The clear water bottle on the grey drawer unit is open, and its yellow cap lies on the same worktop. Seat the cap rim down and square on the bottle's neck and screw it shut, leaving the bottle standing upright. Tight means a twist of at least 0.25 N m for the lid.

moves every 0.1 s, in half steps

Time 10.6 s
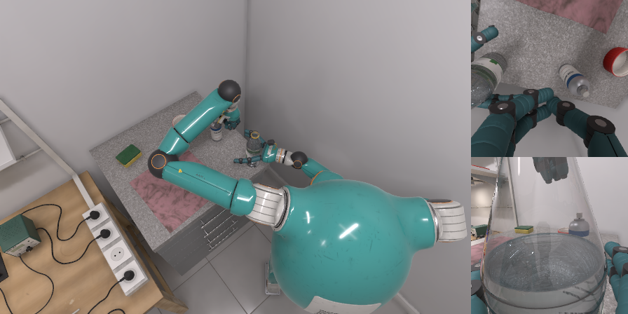C558 R503740414405504531531500595126t500425646i512574647m488573646e622753359 L488711423493596525416481551000t500505645i512497647m488496646e442680359

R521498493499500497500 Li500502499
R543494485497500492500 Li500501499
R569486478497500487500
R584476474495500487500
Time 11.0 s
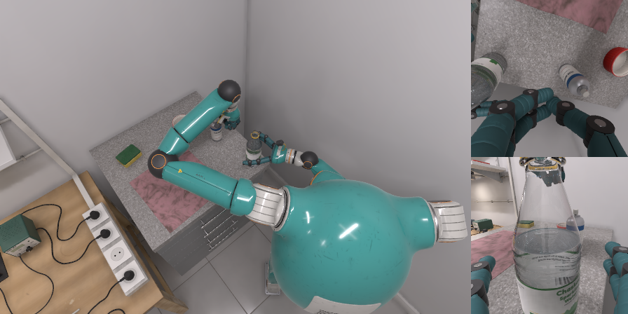C558 R512738411405510531531499595126t500425646i512574647m488574647e627756354 L488711423493596525416481551000t500505645i512497647m488496646e442680359

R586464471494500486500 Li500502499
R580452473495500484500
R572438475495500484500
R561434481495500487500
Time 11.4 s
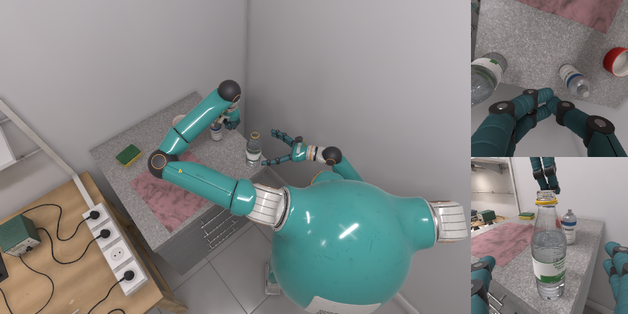C558 R530728405407522531531500595126t500425646i512574647m488574647e636758353 L488711423493596525416481551000t500505645i512497646m488496646e442680359

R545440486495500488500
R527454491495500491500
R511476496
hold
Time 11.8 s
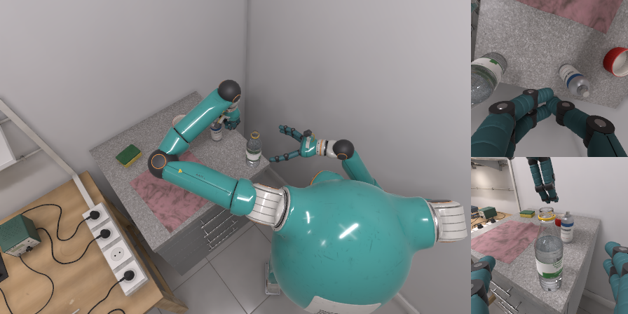C558 R537719403409528530532500595126t500425646i512574647m488574647e637754359 L488711423493596525416481551000t500505645i512497646m488496646e442680359

hold
hold
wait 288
R511520505497498505500 Lt500499500i500501500
R525544512494498513500 Lt500509501i500491501m500490501
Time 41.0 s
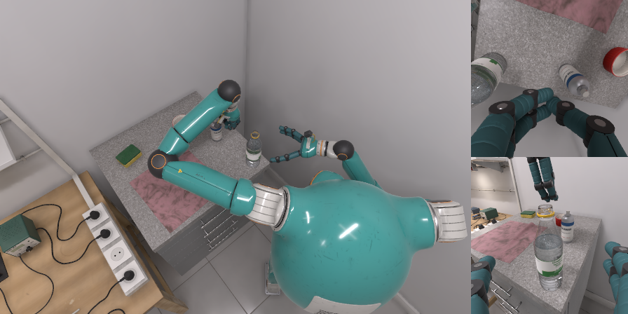C558 R538722404408526529531503595126t500425646i512574647m488574647e638755358 L488711423493596525416481551000t500505645i512496647m488496646e442680359

R538566519491498518500 Lt500522502i500474502m500480502
R542580518492500521500 Lt500532501i500469501m500468501
R545588518495502520500 Lt500525500i500477500m500476500
R543590517497504519500 Lt500518498i500482498m500481498
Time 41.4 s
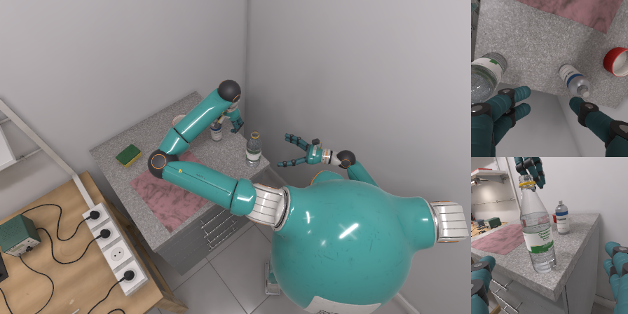C558 R546737408405515528530511595126t500425646i512574647m488574647e650760345 L488711423493597525416481551047t500533647i512469648m488469648e442680359

R543590517499508515500 Lt500509499m500490499
R543592517503510513500
R541592516505512512500
R539590515507514508500
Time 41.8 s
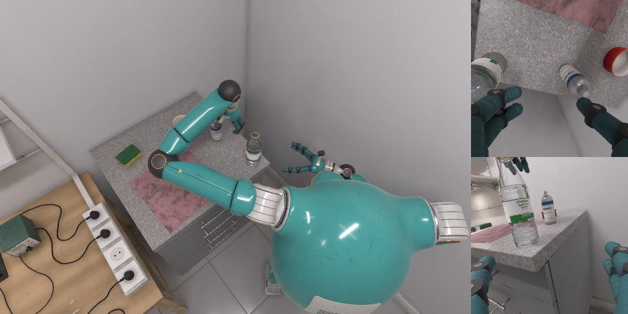C558 R557759412407504537537513592126t500425646i512574647m488574647e658762334 L488711423493596525416481551066t500542646i512459646m488460647e442680359

R537588516509516504500
R537586516510518503500
R531574515511518501500
R522554511510516498500
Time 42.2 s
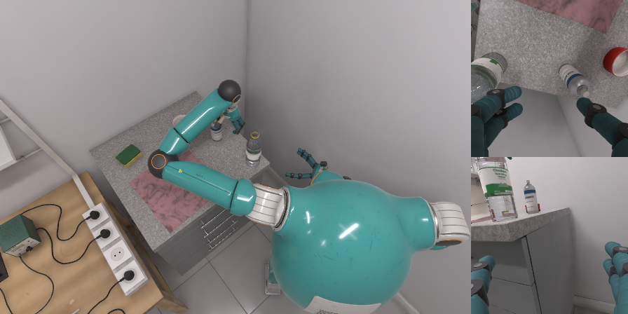C558 R564776416413499549548508587126t500425646i512574647m488574647e650766322 L488711423493596525416481551066t500542646i512459646m488459647e442680359

R511530505
R504510502
R502500501501502498500
hold
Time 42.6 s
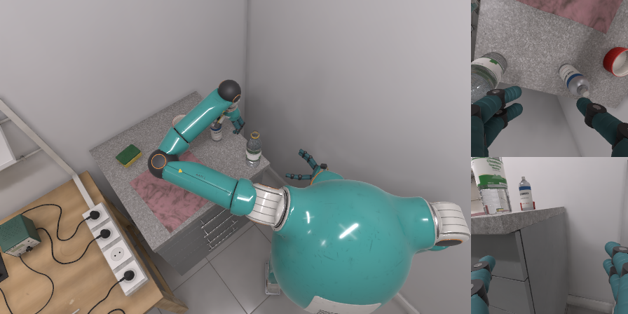C558 R565778416414499551551506586126t500425646i512574647m488574647e648766320 L488711423493596525416481551066t500542646i512459646m488459647e442680359

R498500499500500500500
hold
L501498503
L507486517507498495500e501482498
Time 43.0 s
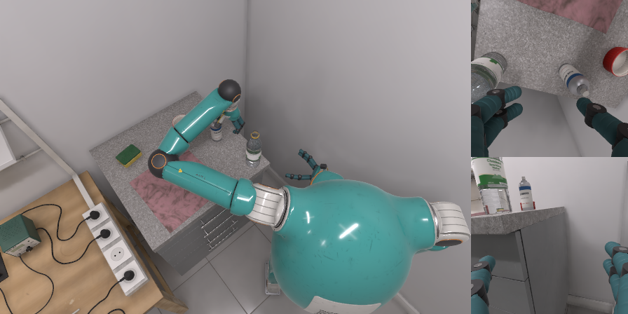C558 R565778416414499551551506586126t500425646i512574647m488574647e647766320 L488710424494596526416481551066t500542646i512459646m488459647e442680359

L514470536517498488500e500476496
L517450551527496482500
L521438562531496477500
L521428562532496476500
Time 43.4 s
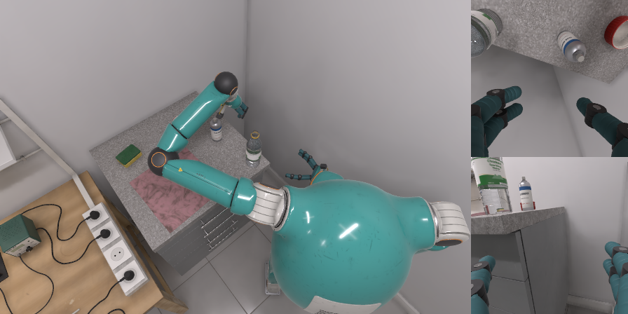C558 R565778416414499551551506586126t500425646i512574647m488574647e647767320 L492699436506589544412483545066t500542646i512459646m488459647e443677360

L520426559530496475500
L516422557531494473500
L514420554531494473500
L509416549531494473500
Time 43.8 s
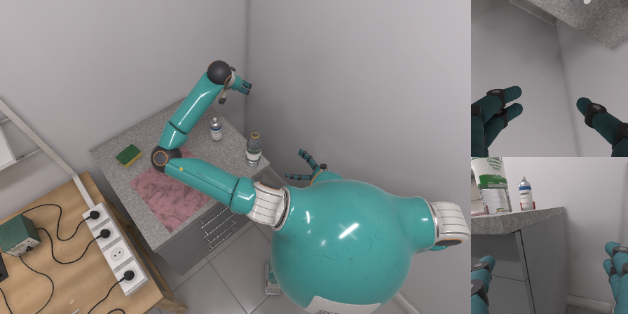C558 R565778416414499551551506586126t500425646i512574647m488574647e648767320 L496681448520574564408492539066t500542646i512459646m488459647e444679363

L507416546531496473500
L504412542529496472500
L500418536527494473500
L498448521517496484500
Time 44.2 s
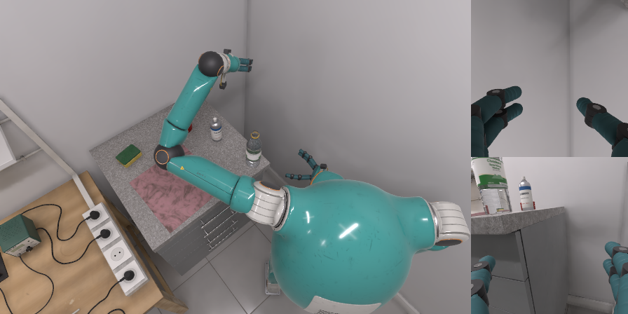C558 R565778416414499551551506586126t500425646i512574647m488574647e648767320 L497663457530555578406503535066t500542646i512459646m488459647e446680366

hold
hold
L500502500
hold
L501492503502500496500
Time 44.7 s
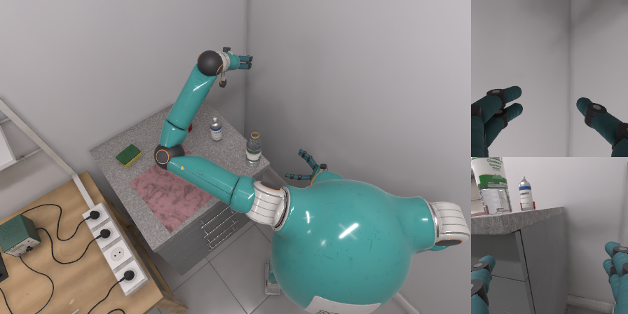C558 R565778416414499551551506586126t500425646i512574647m488574647e647767320 L497662457531554578406503535066t500542646i512459646m488459647e446680366

L504468506508502488500e507508512
L505436512514504480500e513510524
L505400516522504469500e519508534
L502368519530504457500e526512546
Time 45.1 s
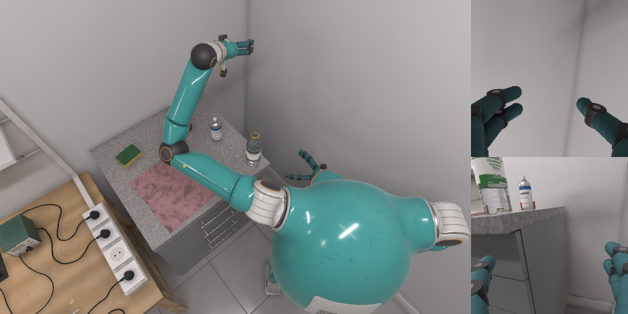C558 R565778416414499551551506586126t500425646i512574647m488574647e647766320 L498644460542536583409516539066t500542646i512459646m488459647e448682371

L488336516539504448500e535512555
L466330519542502438500e547514563
L441332520544498433500e556514568
L418352527542494429500e566516570
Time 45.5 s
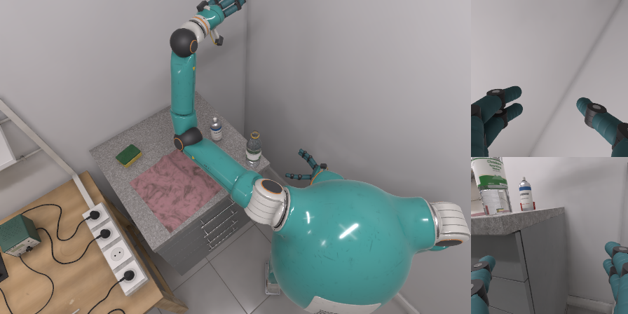C558 R565778416414499551551506586126t500425646i512574647m488574647e647766320 L489607464548488587423542549066t500542646i512459646m488459647e458684384

L400386536534492426500e574516572
L394414544528492425500e583510567
L400452558521492426500e589506564
L417484573513494428500e594502557
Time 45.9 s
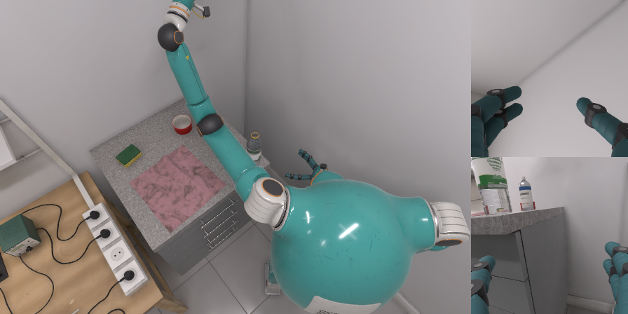C558 R565778416414499551551506586126t500425646i512574647m488574647e647766320 L468591472530453583448565556066t500542646i512459646m488459647e475685399

L442514585506498434500e596498549
L470530592500500442500e593492541
L497542592495502451500e587490532
L519548588492504458500e579490525
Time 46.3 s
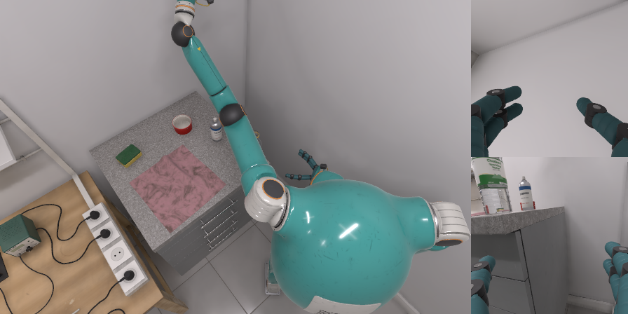C558 R565778416414499551551506586126t500425646i512574647m488574647e647767320 L460597491508444582481580556066t500542646i512459646m488459647e494683408

L529540572492504467500e567488517
L534536557492504476500e552492512
L528524538494504486500e535494506
L514512520497502492500e519496503
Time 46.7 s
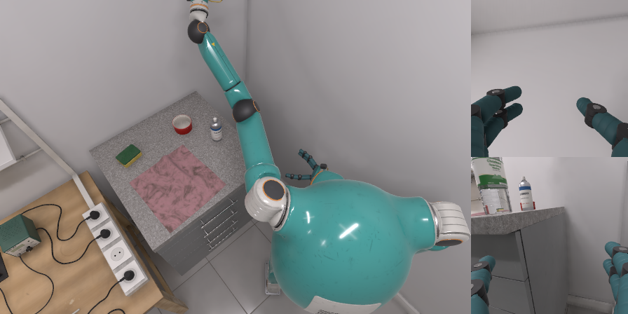C558 R565778416414499551551506586126t500425646i512574647m488574647e647766320 L467605505501448585499585552066t500542646i512459646m488459647e506681411

Le508498502
L500500500
hold
hold
hold
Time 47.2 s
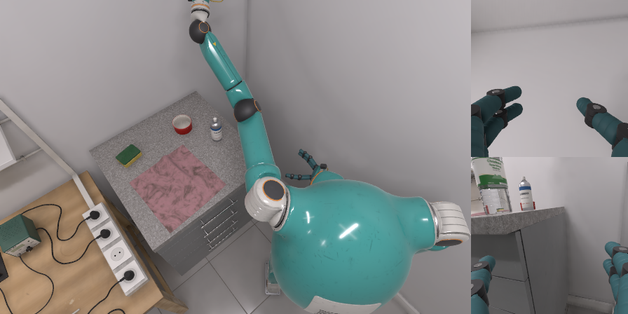C558 R565778416414499551551506586126t500425646i512574647m488574647e647767320 L467605505500448585500585552066t500542646i512459646m488459647e507681411

L499492497504502495500
L496476489513504482500
L494460479522506464500
L489454472531510446500e554478504
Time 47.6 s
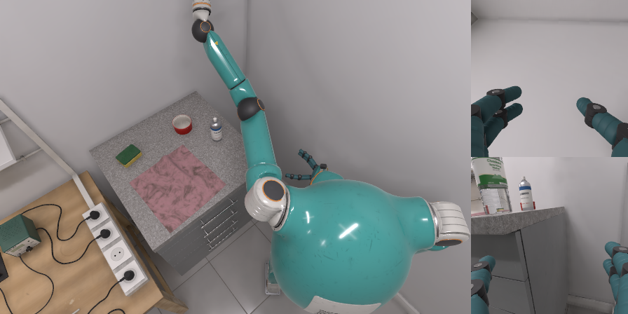C558 R565778416414499551551506586126t500425646i512574647m488574647e647767320 L466599502493438578518576562066t500542646i512459646m488459647e510680411

L482456469536512431500e568468502
L477476473536516417500e577466498
L479506483533518405500e586464493
L491542500528522398500e594460486
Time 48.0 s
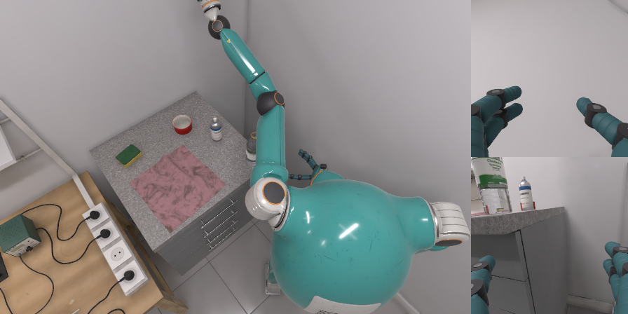C558 R565778416414499551551506586126t500425646i512574647m488574647e647766320 L460597497459435564563530572066t500542646i512459646m488459647e526672411

L514574520519526393500
L546602538509530395500
L580616546498530403500
L606618548491532413500
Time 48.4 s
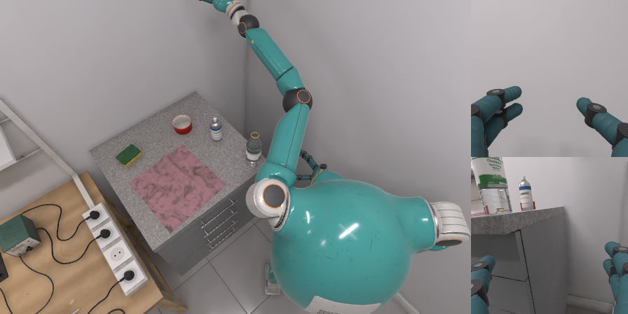C558 R565778416414499551551506586126t500425646i512574647m488574647e647766320 L469617504437467571578477558066t500542646i512459646m488459647e546664405

L619608543490530426500e568476466
L614592531486526442500e552490472
L594572522487520458500e538492476
L562536510493514474500e522488482
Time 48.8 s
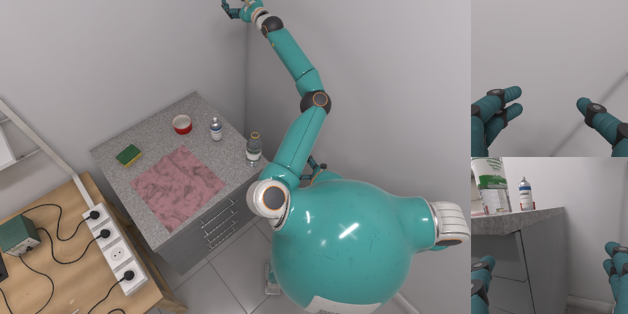C558 R565778416414499551551506586126t500425646i512574647m488574647e647766320 L494638512445500584570446546066t500542646i512459646m488459647e558660399

L529520505495506488500
hold
hold
hold
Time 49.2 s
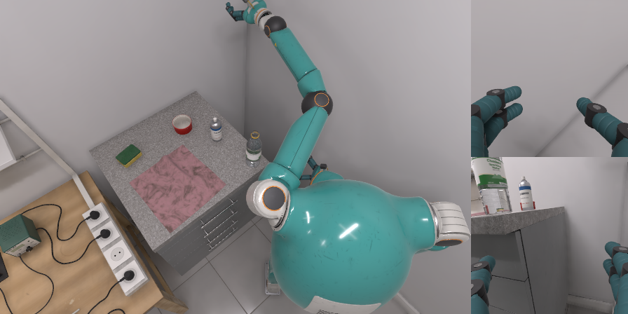C558 R565778416414499551551506586126t500425646i512574647m488574647e647766320 L498641513448505585569444546066t500542646i512459646m488459647e559660398

hold
hold
R500502500 L499504502
R501514498497500501500e494508495 L499520506497500501500e505524512
R500528496496500500500e491520491 L502538510e514550522
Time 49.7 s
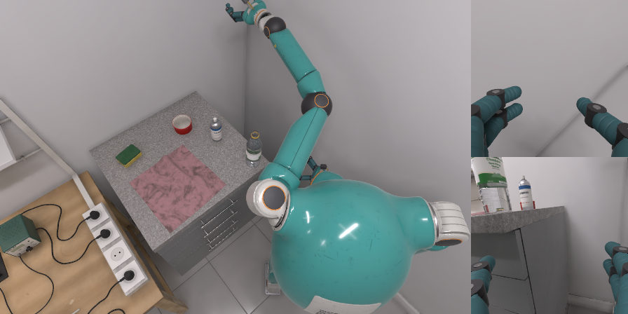C558 R565781416414500551551507586126t500425646i512574647m488574647e647767319 L497644513448506585569444546066t500542646i512459646m488459647e559661399

R498540495e491532491 L503554513496502500500e521570530
R500540500500500500500e493540496 L502544505e524572528
R501548498e493544496 L500546500e523576525
R500546500e494546499 L502544496e520574523
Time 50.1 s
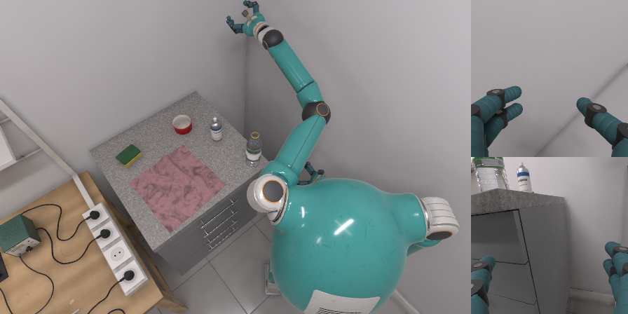C558 R565792415414501551551508586126t500425646i512574647m488574647e645775318 L498657515449508585569445547066t500542646i512459646m488459647e564678405

R499542502e497546501 L500538496e517568520
R499538502e500546500 L499532497e511560519
R501538503e502546501 L499532497e509558518
R501536503e502546501 L499532497e508556515
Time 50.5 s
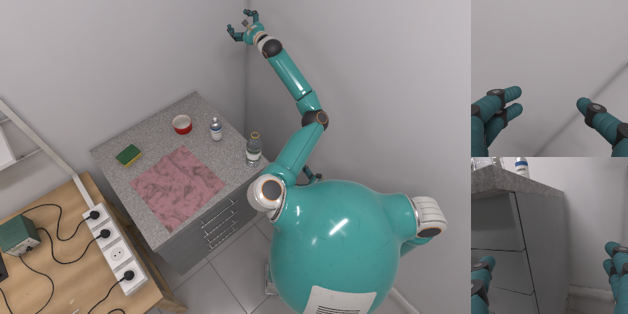C558 R565801415414501551551508586126t500425646i512574647m488574647e644785318 L498665515448507585569445547066t500542646i512459646m488459647e567692409

R499534502e503546499 L499534497e506554514
R500536500e503546499 L499532497e505554513
R502538501e502544501 L498534495e503556513
R501538503502500501500e499542502 L499534497503500499500e504554511
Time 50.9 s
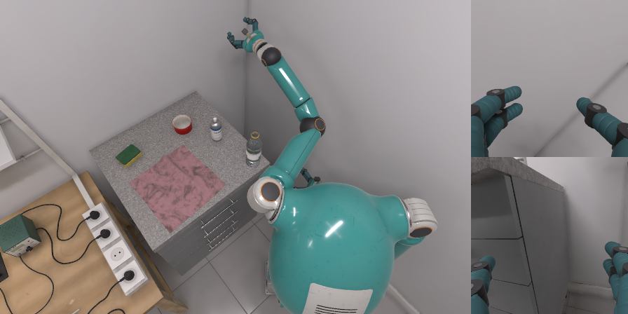C558 R565808415414500551551508586126t500425646i512574647m488574647e645795318 L498672514448507585569445547066t500542646i512459646m488459647e568705412

R499536502e499542502 L499532497e502550510
R499538502e500542500 L499536497e502552510
R501538503e502542501 L499536497e500552509
R500538500e500540500 L501536498e500552509
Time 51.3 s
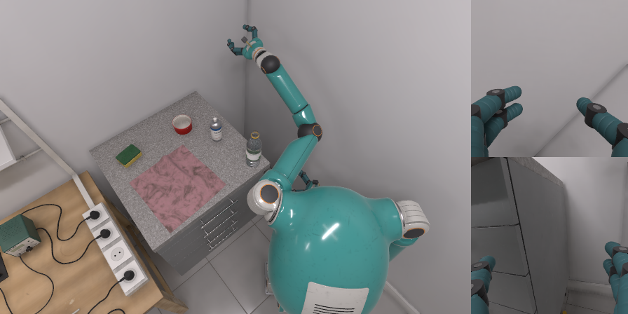C558 R565816416414500551551507586126t500425646i512574647m488574647e645804318 L498679513448506585569444546066t500542646i512459646m488459647e568716414

R500538500503500499500e500538500 L500536500e500550509
R501538503e499538502 L498536499502500501500e500550509
R501538503e499538502 L499536497e498550508
R499534502e500538500 L501532498e498548508
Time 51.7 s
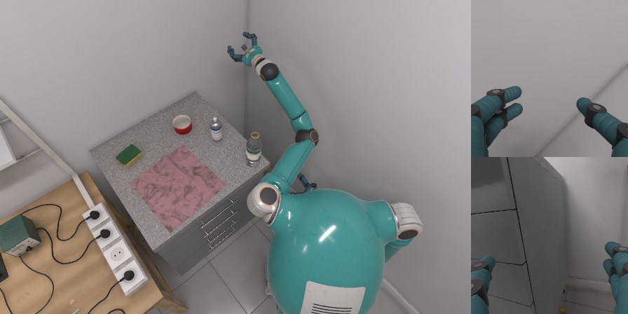C558 R565824416414500551551506586126t500425646i512574647m488574647e645813318 L498687513448506585569444546066t500542646i512459646m488459647e568727416

R500528500e502538501 L501526498e495542511
R500518500e502528501 L501516498e496532509
R499506502 L499504497503500499500e495518506
R499500502
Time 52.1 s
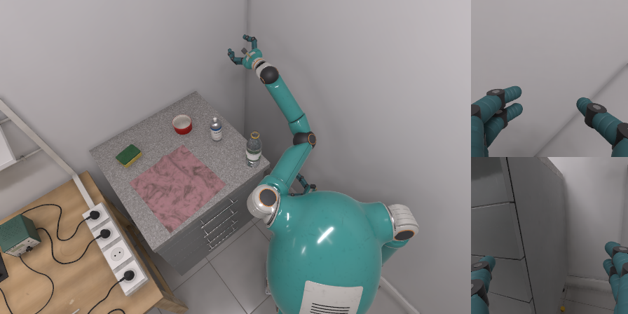C558 R565828416414500551551506586126t500425646i512574647m488574647e645819319 L498690513448505586569443545066t500542646i512459646m488459647e567733418

hold
hold
hold
hold
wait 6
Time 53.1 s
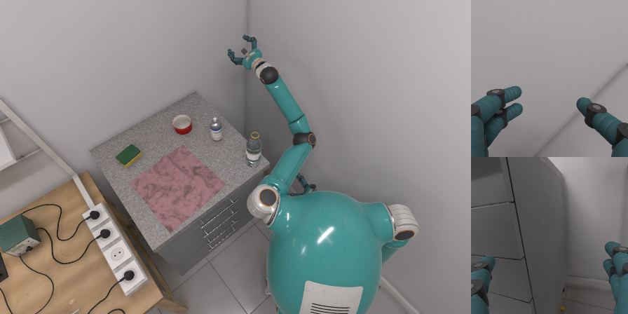C558 R565828416414500551551506586126t500425646i512574647m488574647e645818319 L498691513448505585569443545066t500542646i512459646m488459647e567734418

L496512503496498505500
L485538508488492516500e500514500
L471574515475486532500e504524495
L463610517463482549500e508536493
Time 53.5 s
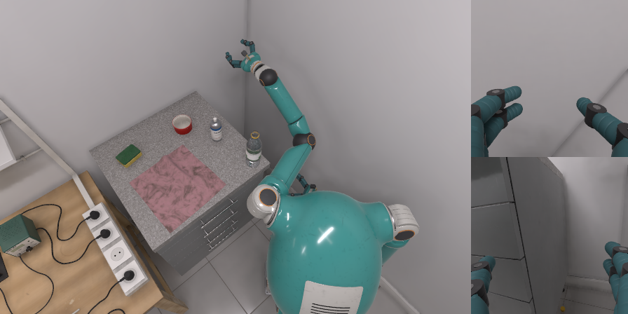C558 R565828416414500551551506586126t500425646i512574647m488574647e645818319 L495696514445506583572453551066t500542646i512459646m488459647e567737417

L465636516451480563500e509546491
L474654516441484574500e512552486
L488658516438492581500e511554483
L504660515436502580500e512552479
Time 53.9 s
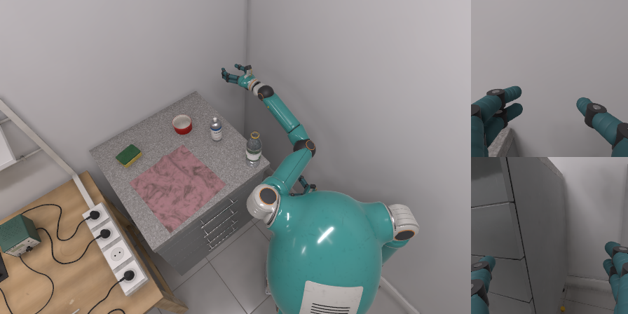C558 R565828416414500551551506586126t500425646i512574647m488574647e645818319 L488731517431505573571524566066t500542646i512459646m488459647e569747415

L519650511440508573500e510548480
L527630509449512562500e507544481
L528602507462514546500
L521566503475510528500
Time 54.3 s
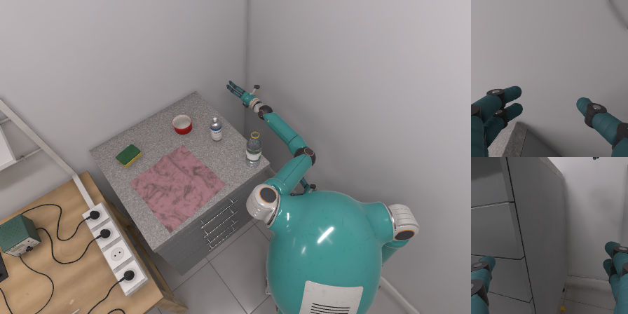C558 R565828416414500551551506586126t500425646i512574647m488574647e645818319 L492757519435502576554572543066t500542646i512459646m488459647e571757411

L508526502489504513500
hold
L500500500
hold
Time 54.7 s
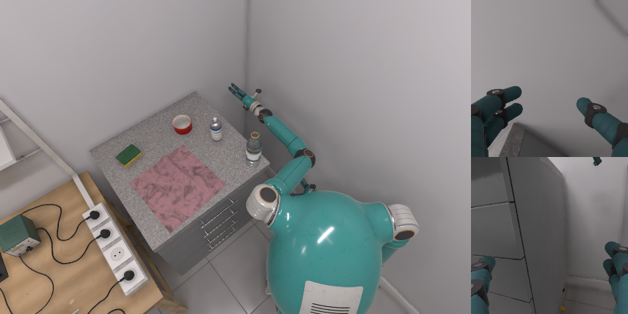C558 R565828416414500551551506586126t500425646i512574647m488574647e645818319 L494763519438503578548580536066t500542646i512459646m488459647e571758410

L500500500
R500504500 L499504502
R500512500e500510500 L500512500e503502504
R501522498e501520498 L500522500e506502505
